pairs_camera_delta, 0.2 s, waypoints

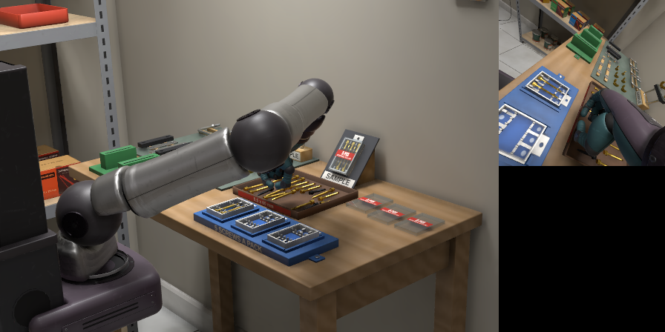R 57 52 1706, 4 98 20, -61 -14 78, 1, tips 17 35 106, 18 59 108, 7 43 74, -10 40 66, -22 39 59. Base. Camera 653, -4 -95 -32

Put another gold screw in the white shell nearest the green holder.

position x=+54 y=+1 z=+24 rotation rx=+0.4 ry=+0.8 rz=-1.5 grip=-1 thumb thumb_x=+0 thumb_y=+0 thumb_z=+0 index index_x=+0 index_y=+0 index_z=+0 middle middle_x=+0 middle_y=-1 middle_z=+0 ring ring_x=+0 ring_y=+0 ring_z=+0 little little_x=+1 little_y=+0 little_z=-1 | base forward=+0 left=+0 turn_left=+0.0
